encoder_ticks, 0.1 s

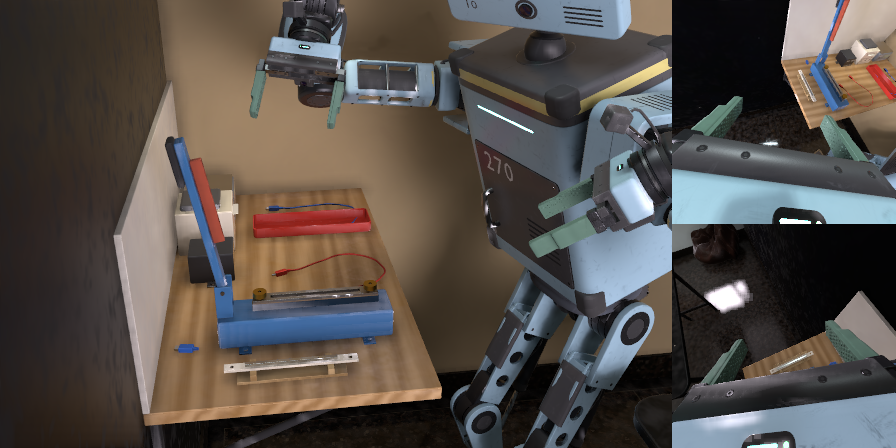R joints 109 19 -53 93 -102 83 8, 539 11 486, 43 59 -68, 86 -49 11, 110. L joints 18 66 52 127 -72 92 -9, 349 398 430, 62 -52 -59, -66 -75 -4, 110. Torso joints 473. Base. Camera 875 1023 811, -33 -84 -44, -93 38 -1
3287,2266,1450,3105,891,2993,2138,110,2249,2798,2636,3488,1229,3091,1949,110,473,0,0,2048

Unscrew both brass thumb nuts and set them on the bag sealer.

3279,2311,1381,3150,864,2984,2011,110,2251,2800,2638,3487,1231,3092,1950,110,472,0,0,2048
